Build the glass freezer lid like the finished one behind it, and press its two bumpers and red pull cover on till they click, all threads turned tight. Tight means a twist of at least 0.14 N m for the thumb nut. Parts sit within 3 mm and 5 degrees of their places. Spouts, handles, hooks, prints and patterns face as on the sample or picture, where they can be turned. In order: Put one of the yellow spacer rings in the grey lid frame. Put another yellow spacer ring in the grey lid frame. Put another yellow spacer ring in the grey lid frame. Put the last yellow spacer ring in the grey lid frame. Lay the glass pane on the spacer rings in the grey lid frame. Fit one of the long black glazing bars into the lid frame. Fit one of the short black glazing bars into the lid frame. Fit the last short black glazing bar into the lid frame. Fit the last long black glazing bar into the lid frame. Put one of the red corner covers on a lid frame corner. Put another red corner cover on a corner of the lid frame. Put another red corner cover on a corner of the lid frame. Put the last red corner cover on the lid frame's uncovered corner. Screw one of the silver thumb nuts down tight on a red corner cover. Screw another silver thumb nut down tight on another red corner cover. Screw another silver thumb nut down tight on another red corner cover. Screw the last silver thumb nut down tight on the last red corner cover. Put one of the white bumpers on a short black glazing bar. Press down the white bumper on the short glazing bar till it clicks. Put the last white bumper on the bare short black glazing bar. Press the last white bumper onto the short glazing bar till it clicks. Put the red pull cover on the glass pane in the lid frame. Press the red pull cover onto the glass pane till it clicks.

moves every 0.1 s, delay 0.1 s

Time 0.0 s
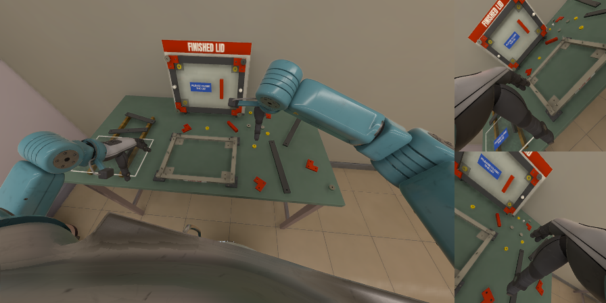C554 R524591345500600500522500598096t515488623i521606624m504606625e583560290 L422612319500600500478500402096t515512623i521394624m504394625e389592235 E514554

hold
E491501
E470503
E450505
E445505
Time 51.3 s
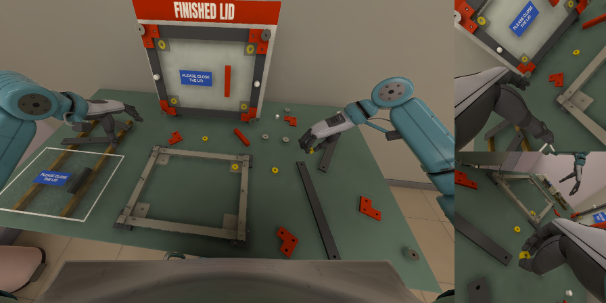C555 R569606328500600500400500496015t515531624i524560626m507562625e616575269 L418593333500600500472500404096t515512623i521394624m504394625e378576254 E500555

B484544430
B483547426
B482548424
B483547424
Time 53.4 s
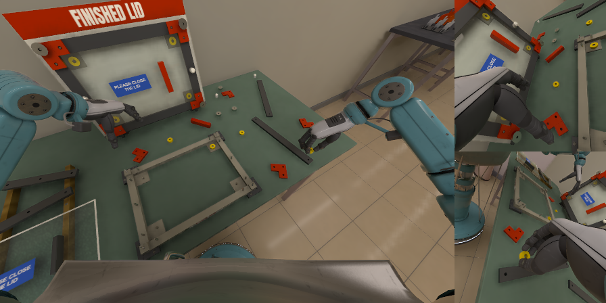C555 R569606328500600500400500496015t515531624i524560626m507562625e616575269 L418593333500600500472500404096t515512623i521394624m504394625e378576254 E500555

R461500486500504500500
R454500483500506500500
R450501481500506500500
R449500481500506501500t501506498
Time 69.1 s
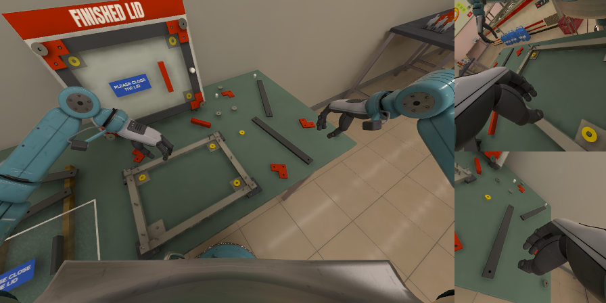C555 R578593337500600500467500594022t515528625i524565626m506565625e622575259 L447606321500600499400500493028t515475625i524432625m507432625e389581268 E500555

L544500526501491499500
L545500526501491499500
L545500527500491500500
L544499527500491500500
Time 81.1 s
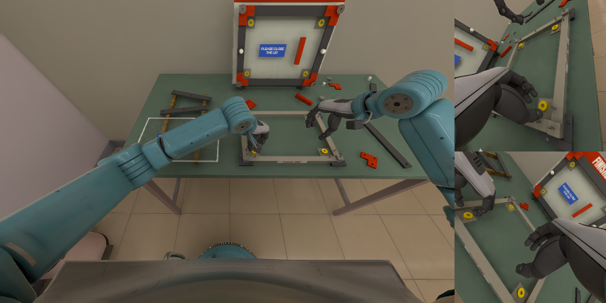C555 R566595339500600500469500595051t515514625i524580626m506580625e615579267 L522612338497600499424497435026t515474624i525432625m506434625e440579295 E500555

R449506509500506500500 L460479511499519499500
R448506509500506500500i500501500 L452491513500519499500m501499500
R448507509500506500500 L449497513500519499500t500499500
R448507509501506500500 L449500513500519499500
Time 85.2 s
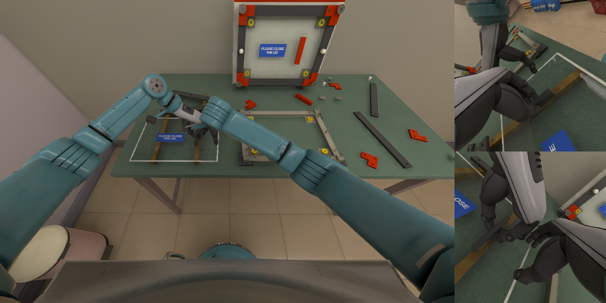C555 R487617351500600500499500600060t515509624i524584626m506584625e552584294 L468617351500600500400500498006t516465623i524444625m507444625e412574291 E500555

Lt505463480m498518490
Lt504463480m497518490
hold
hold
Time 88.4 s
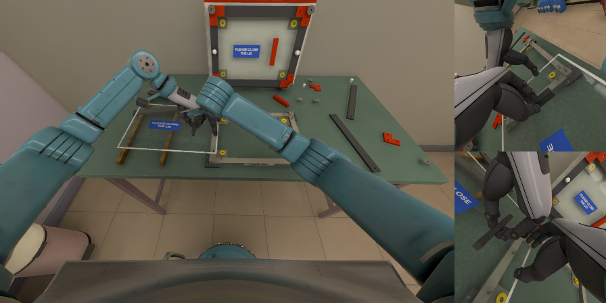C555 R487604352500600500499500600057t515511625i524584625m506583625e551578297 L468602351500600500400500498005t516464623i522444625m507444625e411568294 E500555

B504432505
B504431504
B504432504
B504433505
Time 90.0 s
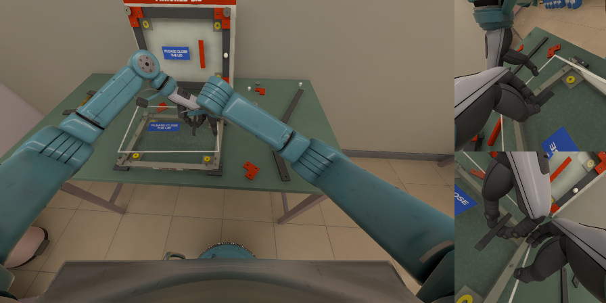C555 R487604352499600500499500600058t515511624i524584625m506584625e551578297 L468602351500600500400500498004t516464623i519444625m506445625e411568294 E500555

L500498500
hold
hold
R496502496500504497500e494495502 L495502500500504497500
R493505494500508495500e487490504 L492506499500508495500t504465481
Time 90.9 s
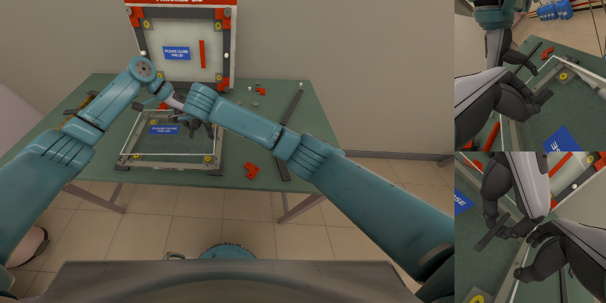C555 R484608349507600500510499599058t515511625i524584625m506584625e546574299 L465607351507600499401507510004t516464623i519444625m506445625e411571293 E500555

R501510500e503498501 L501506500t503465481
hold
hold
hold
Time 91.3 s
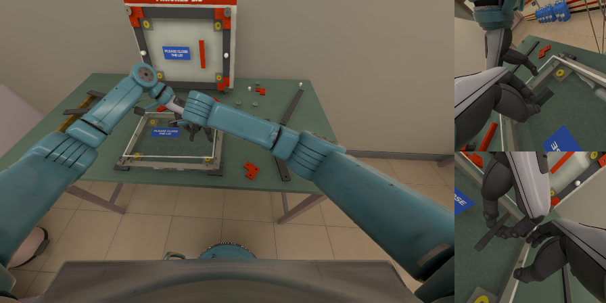C555 R484611349507600500510499599058t515511624i524584625m506584625e546574299 L465610351507600499401507511004t516464623i519444625m506445625e411571293 E500555

R500502498499501501500 L499498500500501501500t502465481i501520490
R500502498499503501500e500498502 L499498499500502501500
R500502498499502501500e500497502 L500498500500502501500
L500498500t501465481i499519491
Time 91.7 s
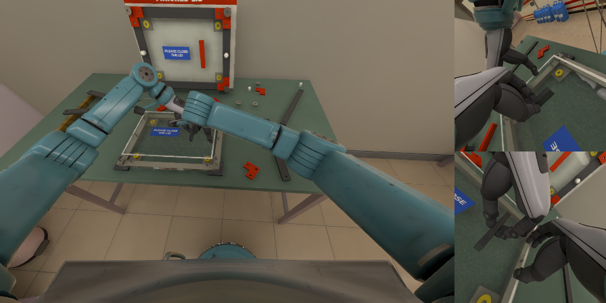C555 R484611349506600499513500599058t515510625i524583625m506584625e547573299 L465610351506600499401506513004t516464623i520444625m506445625e412571293 E500555

L500497500
Ri500501500 Li497516492
Lt501463481i493510496
R500501501 L500498500500499500500
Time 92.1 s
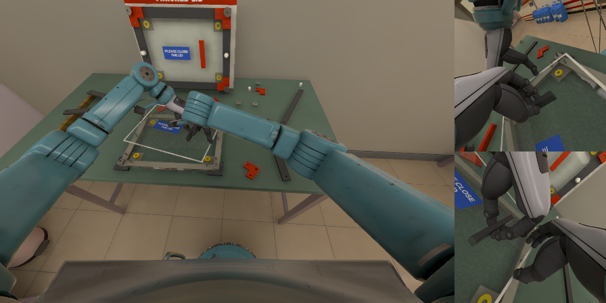C555 R484611349506600499513500599059t515510624i524583625m506584625e547573299 L465610351506600499401506513004t512465623i525447624m507444625e412571293 E500555

R501501503500498500500e503496503 L501497501500498500500t505464481i496511495m498521486
Re504495503 L500497502500498500500i496513494m498522486
R501500501500498500500
R500500500500499500500 L500498500
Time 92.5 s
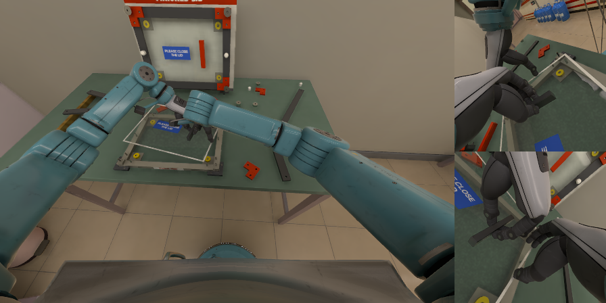C555 R484611349506600499510500599059t515510624i524585625m506584625e548571300 L465610351506600499401506511005t512464623i523446625m506444625e412571293 E500555

Lt506464481i497515493
hold
L500498500500499500500
R500501500500499500500 L500498500500498500500
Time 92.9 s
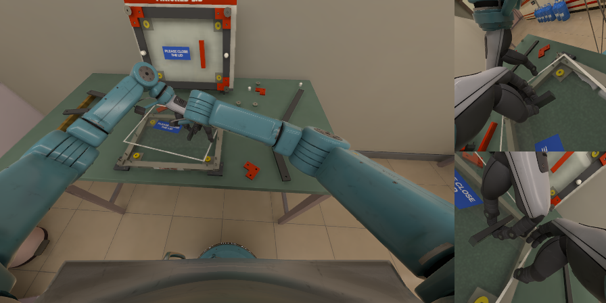C555 R484611350506600500510500599059t515510624i524585625m506584625e548571300 L465610351506600499401506510005t512464623i523446625m506444625e412571293 E500555

R500501501500497500500e503495503 L500498500501497500500t507464481
R500501502500495499500e505492504 L500498499501496500500
R500500503500494499500 L500498499500494499500
R500501503500493500500 L500498499500493499500
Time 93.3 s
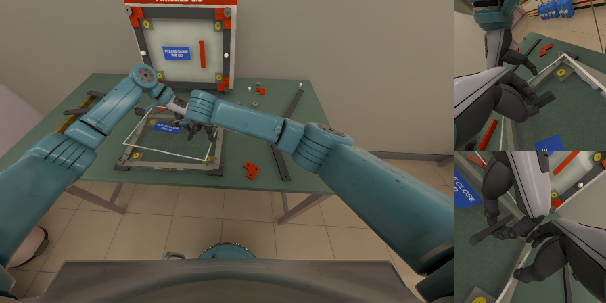C555 R484611351507600500504500600059t515511624i524585625m506584625e549569302 L465610351507600499400507504005t512464623i523446625m506444625e410572292 E500555

R500501503500493500500 L500498499501492499500
R500501504500493500500 L500498499501492500500
R500500504500493500500 L500498499500493500500
R500500503500494500500e505496503 L500497500500495499500
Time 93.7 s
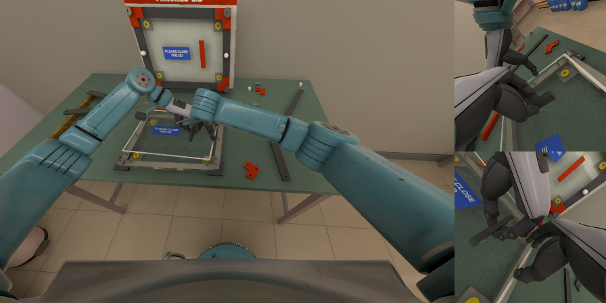C555 R484611352507600501494500600059t515511624i524585625m506584625e552569302 L465610351507600500400507493005t512464623i523446625m506444625e407574289 E500555

R500501502500495499500 L500498500500496499500t508464481
R500501501500496499500 L500498500500496500500
hold
L500498500
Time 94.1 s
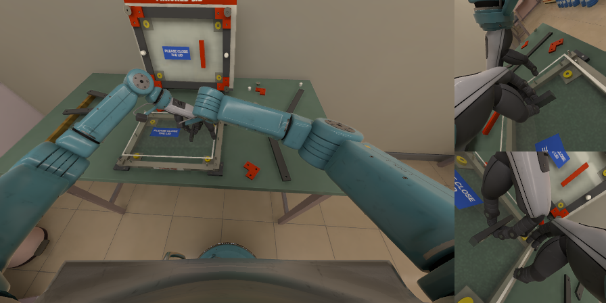C555 R484611353508600501489499599059t515511624i524585625m506584625e553568303 L465610350508600500401508489005t513464623i523446625m506444625e406575288 E500555

R500501500
hold
hold
R500501499500501501500 L500497500501501501500
R500501498500502501500 L500497501500502501500
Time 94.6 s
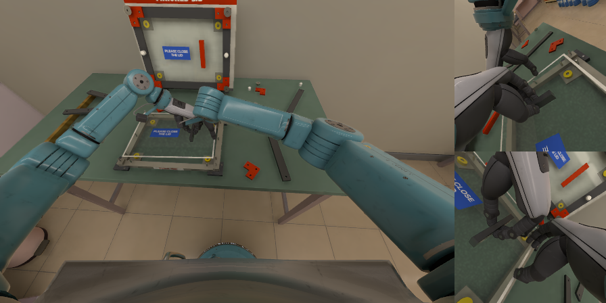C555 R484611353507600501489499599059t515511624i524585625m506584625e553568303 L465610350508600501401508489005t513464623i523446625m506444625e406575288 E500555

hold
R500501499500501500500 L500498500500501500500
hold
hold
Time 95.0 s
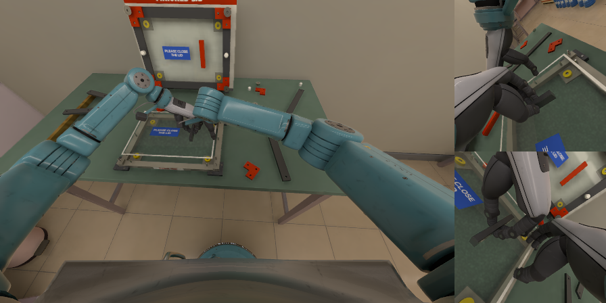C555 R484611353507600501491499600059t515511624i524585625m506584625e553568303 L465610351507600501401507491005t513464623i523446625m506444625e407574289 E500555

hold
R500507499 L500505500t509464481m499522485
R500514499499501500500 L500512500
R500518499 L500515500
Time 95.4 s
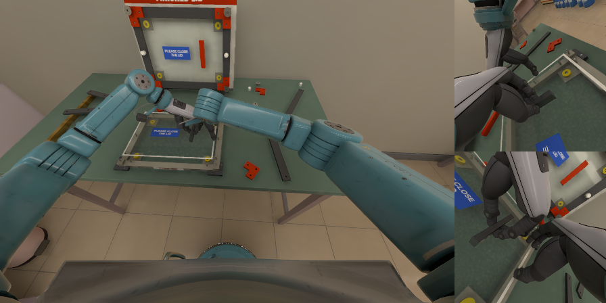C555 R484613353507600501491500600059t515511624i524585625m506584625e552569302 L465613350507600500401507491005t514465623i523446625m505444625e407575288 E500555

R500518499 L500513500
R500511499 L500508500500500500500
Rt500499500 L500503500
hold
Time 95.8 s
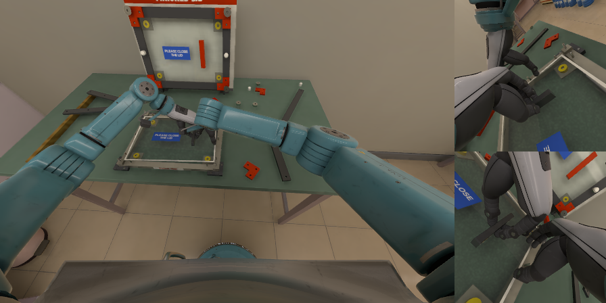C555 R484618352507600500492500600059t515510624i524584625m506584625e552571301 L465617351507600500401507491005t514464623i523445625m505444625e408577288 E500555

R500500500
hold
R500499499501502498500 L499499500501502498500
R499497497501505496500e491494502 L498499500501505496500
R498497497500505496500 L498500500501505496500
R499500498500503498500e495491503 L499501500
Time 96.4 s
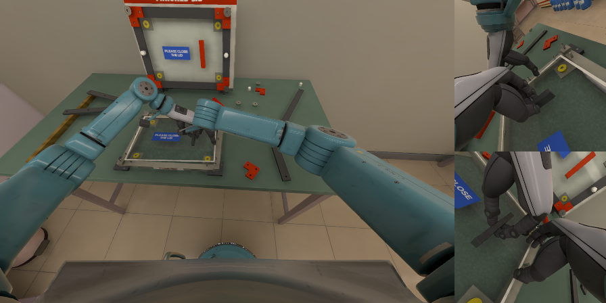C555 R484617352510599501496499600059t515510624i524584625m506584625e549570301 L465616351510599500401510496005t515464623i523445625m505444625e408577288 E500555

Re499493502 L500502500
L500501500500500500500
R500501500
L500500500
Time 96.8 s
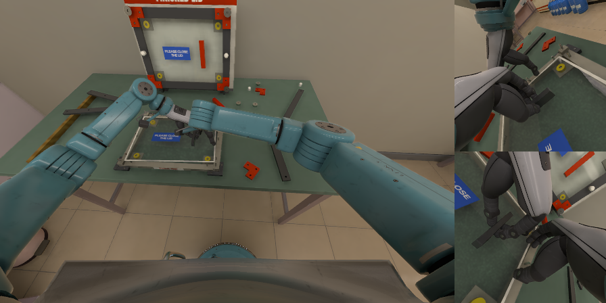C555 R484618352511599501498499600059t515510624i524584625m506584625e549568302 L464617351511599501401511497005t515464623i523444625m505444625e409577288 E500555

hold
R500499500 L500500500500500499500
R499497498500504497500e493492503 L500499500500504497500
R499495496500507495500e487486504 L500499500500507495500
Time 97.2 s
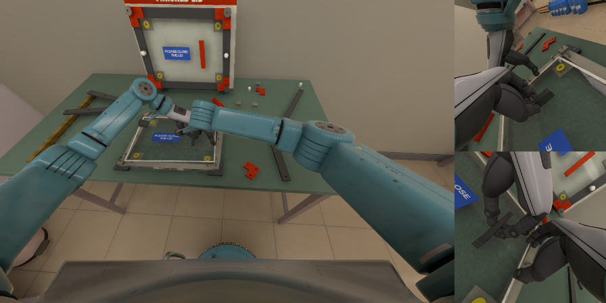C555 R484618351512599501500499600059t515510624i524584625m506584625e548567302 L464617351512599500401512500005t515464623i523444625m505444625e409577289 E500555

R499497497500505496500 L500500501500505495500t506465482i497518492m499521486
hold
L500501500
R500501500 Lt503465482i492516492m498521486
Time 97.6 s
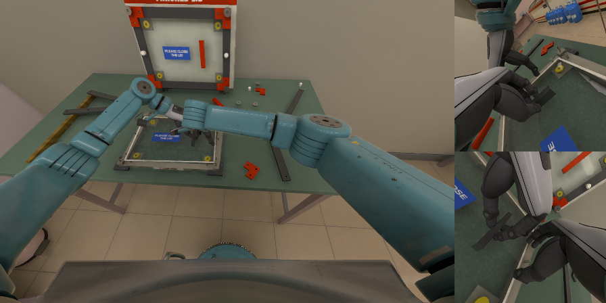C555 R484617350516599500504499600059t515510624i524584625m506584625e545565303 L465617351517599499401517504004t518464623i529444625m507445625e410577289 E500555

hold
hold
Li495518492
hold
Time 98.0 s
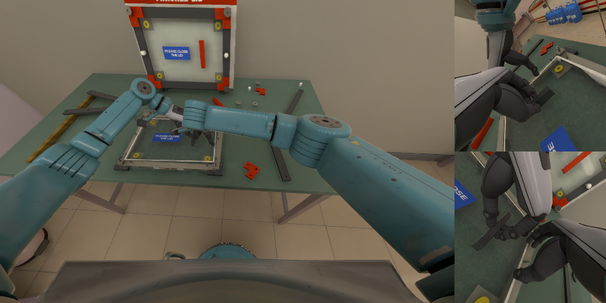C555 R484617350516599500504499600059t515510624i524584625m506584625e545565303 L464617351517599499401517504005t517464623i525444625m506445625e410577289 E500555

hold
hold
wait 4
R501499498502503498500 L501500500503503499500
R502498497505505497500 L502500500505505497500
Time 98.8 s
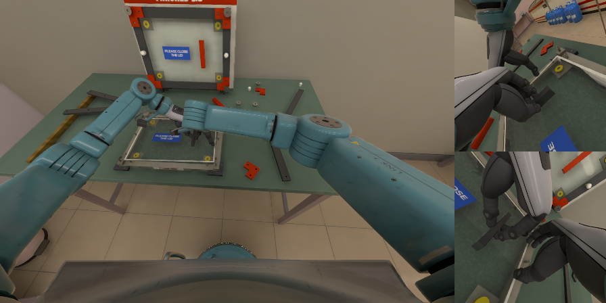C555 R484617350516599500504499600059t515510624i524584625m506584625e545565303 L464617351517599499401517504005t517464623i526444625m506445625e410577289 E500555

R501499497504504497500 L502500500504504497500
hold
R500501500 L502501500t502466483i494519491
hold
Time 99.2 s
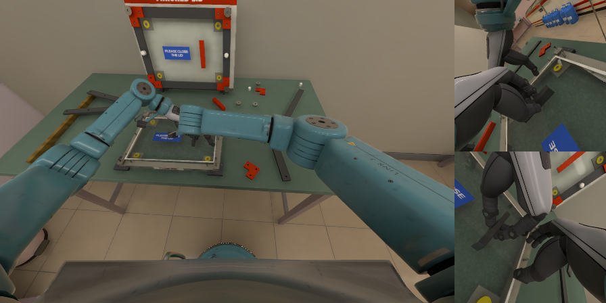C555 R485617350519598504509495599059t515510624i524584625m506584625e544565302 L465617351519598503402519510005t517464623i526444625m506445625e411577289 E500555

hold
L500499500t502464482i491517492m498520487
hold
hold
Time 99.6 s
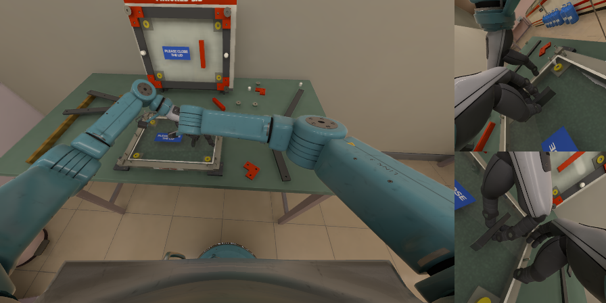C555 R485617350519598504509495599059t515510624i524584625m506584625e544565302 L465618351519598503402519509005t517465624i528445625m506445625e411577289 E500555

hold
R500499501500500502500 L500498501501500501500i492518491
R500498501500499503500 L500497501501499502500
R500499501 L500497501500499502500
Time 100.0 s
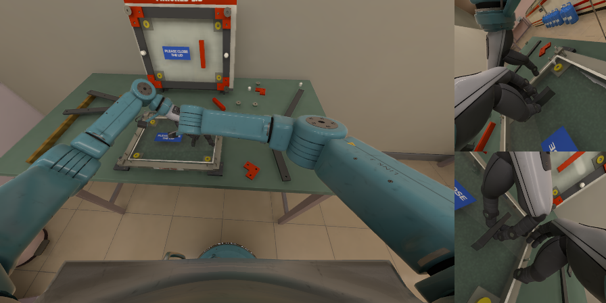C555 R484617350518598504509495599059t515510624i524584625m506584625e545565302 L465617351518598504402518510004t516464623i521444625m506445625e411577289 E500555

Li501520491
hold
hold
hold
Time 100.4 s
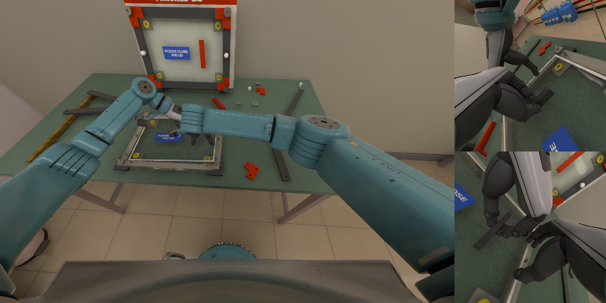C555 R484616350517599504508495600059t515510624i524584625m506584625e545565302 L465617352517599503402516509004t516464624i520445625m506445625e411577289 E500555

hold
R500502498500501501500 L499501499500501501500t502465482i499519491
R499504497500502502500 L498502498500502502500
R499504498
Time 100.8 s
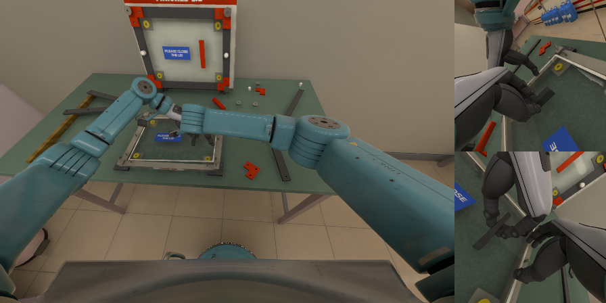C555 R484617350516599503509495599059t515510624i524584625m506584625e545566302 L465617351516599503402515510004t518465624i525445625m506446624e411576289 E500555

L499500499t499464482i493515493m498519488
hold
hold
Lt501464481i496518491
